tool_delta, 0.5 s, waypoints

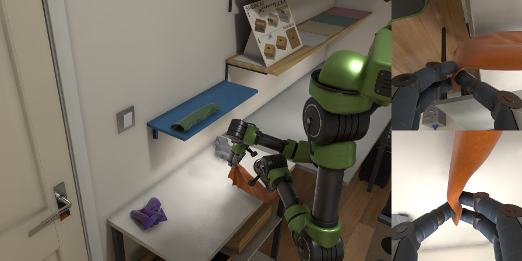R 186 979 1406, -14 98 12, -64 0 -77, 0, tips 0 -8 143, 12 9 145, -12 8 145. L 304 962 1234, 28 90 33, -56 -12 82, 0, tips 0 6 143, 12 -8 146, -12 -7 145. Camera 1093, 1 50 87, 100 -1 0

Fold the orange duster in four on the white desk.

R489436473500490507501t500505498i500495498m500497499 L461525501501501512500t500494498i500505498m500505498
